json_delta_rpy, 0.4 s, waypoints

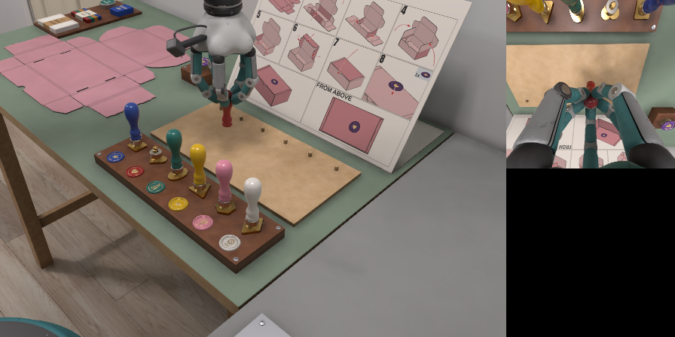R 614 -88 108, 1 0 -100, 65 76 1, 17, tips 0 -16 145, 15 -5 145, 9 14 145, -9 13 146, -16 -4 145. Camera 248 -753 527, 43 67 -61, 85 -53 1

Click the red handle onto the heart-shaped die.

{"arm": {"position": {"x": -99.6, "y": 1.3, "z": 5.1}, "rotation": {"roll": 0.0, "pitch": 0.3, "yaw": 0.0}, "grip": 0.20, "thumb": {"thumb_x": 0.0, "thumb_y": 33.2, "thumb_z": -26.9}, "index": {"index_x": -40.0, "index_y": 13.8, "index_z": -39.9}, "middle": {"middle_x": -25.5, "middle_y": -36.0, "middle_z": -42.6}, "ring": {"ring_x": 26.2, "ring_y": -36.3, "ring_z": -43.2}, "little": {"little_x": 41.8, "little_y": 11.7, "little_z": -40.9}}}
